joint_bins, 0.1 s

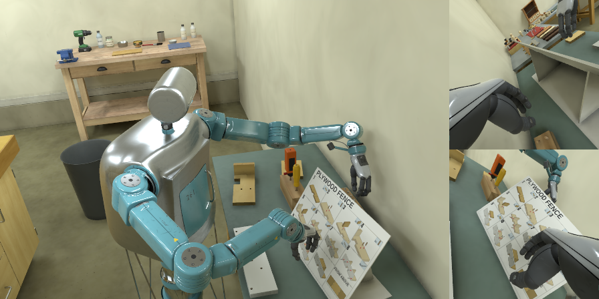R joints 79 32 -82 94 78 -50 -3, 513 -35 160, 2 4 -100, 44 90 5, 40, tips 15 19 124, 21 74 125, 4 75 125. L joints 73 30 -34 45 73 -82 -48, 635 300 194, -6 -2 -100, -64 77 3, 18, tips 15 -30 125, 24 -63 126, 7 -63 126. Torso joints 333. Base. Camera 714 -976 1055, -38 80 -47, 92 39 -8

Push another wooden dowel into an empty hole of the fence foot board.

128 128 128 128 128 128 128 106 128 128 128 128 128 128 128 128 128 122 127 130 120 126 141 126 47 128 128 128 128 128 128 128 128 128 128 128 128 128
